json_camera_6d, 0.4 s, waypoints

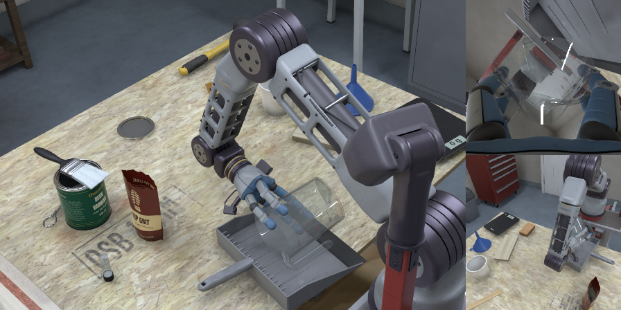R 116 131 1443, 63 60 -49, 50 17 85, 109, tips 18 -63 148, 18 62 147, -18 59 147, -18 -59 147. Camera 1129, -7 -78 -63
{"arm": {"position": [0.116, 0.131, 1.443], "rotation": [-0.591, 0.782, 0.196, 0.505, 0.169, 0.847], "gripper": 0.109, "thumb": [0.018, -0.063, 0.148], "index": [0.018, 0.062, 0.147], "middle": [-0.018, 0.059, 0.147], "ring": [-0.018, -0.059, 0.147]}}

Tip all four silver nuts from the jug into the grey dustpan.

{"arm": {"position": [0.112, 0.130, 1.442], "rotation": [-0.556, 0.803, 0.213, 0.535, 0.150, 0.831], "gripper": 0.094, "thumb": [0.018, -0.046, 0.149], "index": [0.018, 0.034, 0.149], "middle": [-0.018, 0.031, 0.148], "ring": [-0.018, -0.030, 0.147]}}
